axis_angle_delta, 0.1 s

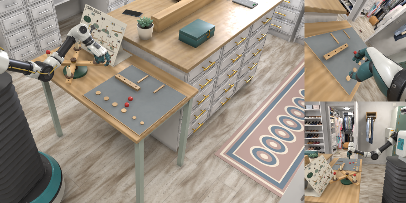R 553 -396 993, 0 0 -100, 11 -99 0, 39, tips 15 20 124, 24 74 125, 6 74 125, -10 41 66, -22 39 60. Base. Camera -651 -1320 2088, 65 32 -69, 46 -89 2

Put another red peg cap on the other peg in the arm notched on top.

position: -0.1 -0.5 -0.3; rotation: -0.49 0.87 0.04 0.1; gripper: 3.9; thumb: 0.0 0.0 -0.1; index: 0.0 0.0 0.0; middle: 0.0 0.0 0.0; ring: 0.0 0.0 0.0; little: 0.0 0.0 0.0
